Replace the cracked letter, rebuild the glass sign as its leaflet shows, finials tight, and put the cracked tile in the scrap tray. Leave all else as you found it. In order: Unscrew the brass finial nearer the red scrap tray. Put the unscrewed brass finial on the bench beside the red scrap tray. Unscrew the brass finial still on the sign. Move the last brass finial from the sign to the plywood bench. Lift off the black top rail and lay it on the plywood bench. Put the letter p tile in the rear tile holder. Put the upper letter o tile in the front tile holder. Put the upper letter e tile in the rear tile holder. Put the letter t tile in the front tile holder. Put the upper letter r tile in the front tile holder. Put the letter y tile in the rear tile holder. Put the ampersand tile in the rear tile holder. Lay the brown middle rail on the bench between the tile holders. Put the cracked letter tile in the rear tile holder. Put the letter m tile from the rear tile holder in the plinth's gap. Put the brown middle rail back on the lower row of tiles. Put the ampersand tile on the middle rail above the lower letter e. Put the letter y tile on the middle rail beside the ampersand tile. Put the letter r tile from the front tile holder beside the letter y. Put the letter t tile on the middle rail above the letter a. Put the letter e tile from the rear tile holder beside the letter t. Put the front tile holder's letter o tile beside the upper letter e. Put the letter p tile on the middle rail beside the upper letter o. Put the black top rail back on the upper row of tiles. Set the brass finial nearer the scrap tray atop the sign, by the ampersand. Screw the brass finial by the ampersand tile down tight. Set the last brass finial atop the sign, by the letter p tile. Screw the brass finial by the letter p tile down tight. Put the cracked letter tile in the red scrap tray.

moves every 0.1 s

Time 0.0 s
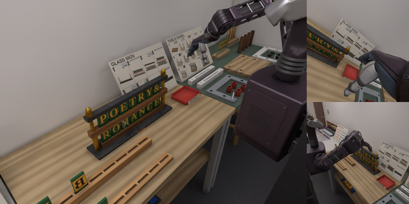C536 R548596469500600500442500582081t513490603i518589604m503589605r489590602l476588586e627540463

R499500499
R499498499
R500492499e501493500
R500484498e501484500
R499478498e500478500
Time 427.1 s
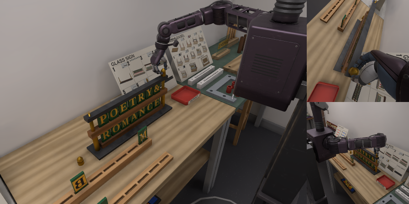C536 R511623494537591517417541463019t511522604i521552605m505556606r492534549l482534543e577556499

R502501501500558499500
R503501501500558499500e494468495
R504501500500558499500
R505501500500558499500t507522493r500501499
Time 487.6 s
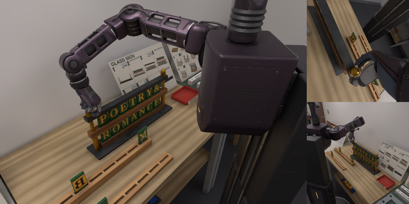C536 R437624413460591508590541483036t513515605i520563605m505564605r492534555l482533550e483548444

R501499501500458500500
R501499500
R501499499500496500500
hold
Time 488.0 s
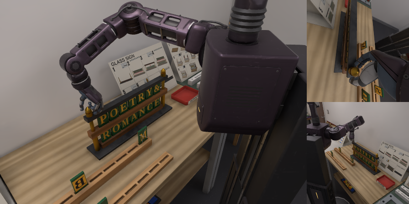C536 R437624413460591492590541517036t513515605i520563605m505564605r492534555l482533550e482547444

hold
Rt500505500i500495500m500495500
hold
Rt500505500i500495500m500495500
Rt500505500i500494500m500495500
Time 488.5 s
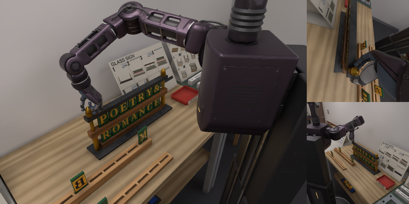C536 R437624413460591493590541517027t513519605i520559605m505559605r492534555l482533550e482547444

Rt500505500i500495500m500495500
Rt500500499m500495500
R501500499500509500500t500503499m500499499
R500500497500530500500t501512497i499494498m500495498r500500499l500500499e500499499
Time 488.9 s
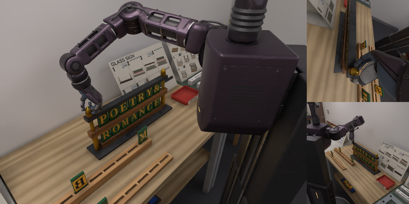C536 R437624413460591494590541513024t512519605i520556606m505555606r492534555l482533550e482547444

R499500496500549500500t502521494i499491497m499492496r500500498l500500498
R499500495501558500500t503525492i498489496m499489495e500498499
R499500496500560500500r500500497l501500498e502497502
R498500496500560500500m500488495l501501498e503500505
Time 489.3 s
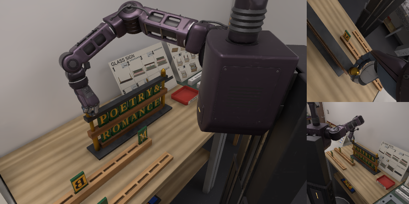C536 R437624413467591524575541447020t511522604i520554605m505556605r492534553l482533548e482546443

R498500497500559500500t504523492r500500498e505503509
R498501498501560500500r500500498l500500498e506506511
R498501499501560501500
R498501500501560501500r499500498l500500498e508500511
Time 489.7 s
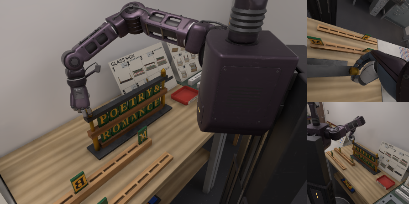C536 R436623412496591541511541409020t511522604i520554605m505556605r492534550l482533546e484548447

R498501501500560500500
R498501501500560500500e506498508
R499501502501560500500t505522492r500501499l500501499e506499508
R500501502501559500500
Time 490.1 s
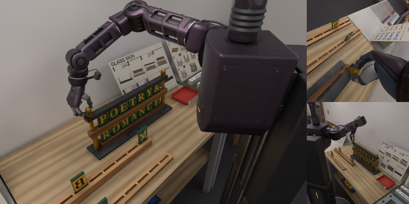C536 R436623413528591530439541432020t511522604i520554605m505556605r492534549l482534544e487547450

R501501503501559500500e504499505
R502501503501559499500
R503501503501560499500t504522493r500501499l500501499e502503503
R504501502501561499500
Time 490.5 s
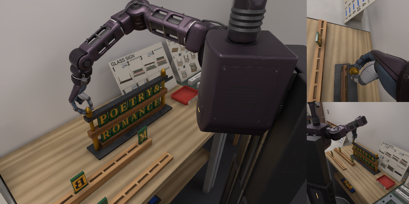C536 R435623413541591499409541499020t512523604i520554605m505557605r492535548l482535543e488546452

R504501502501561499500
R505501501501560499500
R506501500501559499500e494495491
R506501500501559499500e493496490
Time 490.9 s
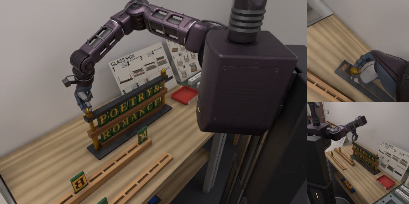C536 R436623414526591468440541569020t512523604i520554605m505557605r492535547l482535543e487545450

R506501499500559499500e493495489
R506501498500560499500e493495488
R506501497500560499500e492499488
R505501496500560499500e493502490
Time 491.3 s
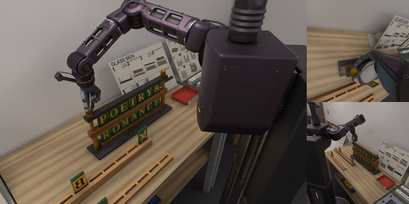C536 R436624414494591459511541591020t513523604i520554605m505557605r492535547l482535543e485543446

R504501496500551499500e495503493
R503501497500530499500e497502496
hold
hold
